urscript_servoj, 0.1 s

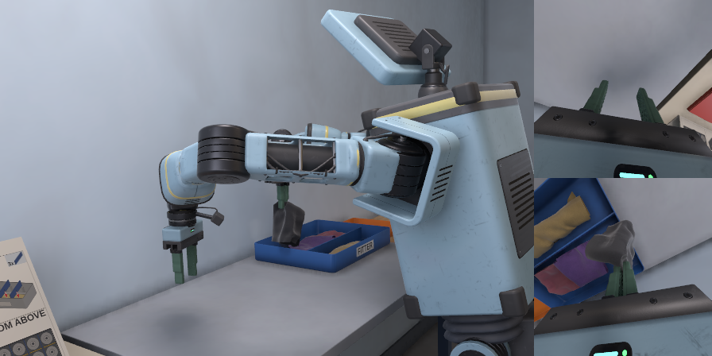R joints 99 21 -79 55 -96 94 -130, 615 -187 191, 0 6 -100, 28 96 5, 3. L joints 119 53 -122 91 -80 71 -130, 498 369 134, 0 0 -100, -28 96 0, 51. Torso joints 496. Base. Camera -451 1272 534, 60 -78 -14, -79 -60 -5
servoj([1.7279, 0.3664, -1.3862, 0.9677, -1.6669, 1.6368, -2.2659]) # right
rq_move(248) # right
servoj([2.0799, 0.9324, -2.1306, 1.5888, -1.4028, 1.2438, -2.2740]) # left
rq_move(136) # left
set_torso([0.496])
set_base([0.000, 0.000, 0.0000])

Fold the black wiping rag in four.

servoj([1.7391, 0.3449, -1.3847, 0.9757, -1.6689, 1.6533, -2.0876]) # right
rq_move(245) # right
servoj([2.0805, 0.9323, -2.1304, 1.5896, -1.4030, 1.2441, -2.2731]) # left
set_base([0.000, 0.000, 0.0001])
